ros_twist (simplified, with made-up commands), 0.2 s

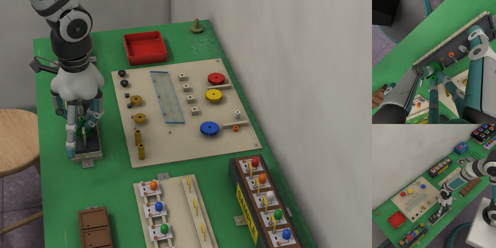R 395 0 65, 0 0 -100, 94 -34 0, 8, tips 0 -12 148, 98 -32 140, 7 9 147, -8 9 147, -98 -32 141. Base. Camera 64 -922 904, 41 63 -66, 85 -53 1

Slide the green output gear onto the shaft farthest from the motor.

twist: {linear: {x: 0.004, y: -0.001, z: -0.062}, angular: {x: 0.00, y: 0.00, z: 0.00}}
gripper: {position: 0.000}
thumb: {thumb_x: 0.000, thumb_y: 0.000, thumb_z: 0.000}
index: {index_x: 0.000, index_y: 0.000, index_z: 0.000}
middle: {middle_x: 0.000, middle_y: 0.000, middle_z: 0.000}
ring: {ring_x: 0.000, ring_y: 0.000, ring_z: 0.000}
little: {little_x: 0.000, little_y: 0.000, little_z: 0.000}
cmd_vel: {linear: {x: 0.000, y: 0.000}, angular: {z: 0.00}}
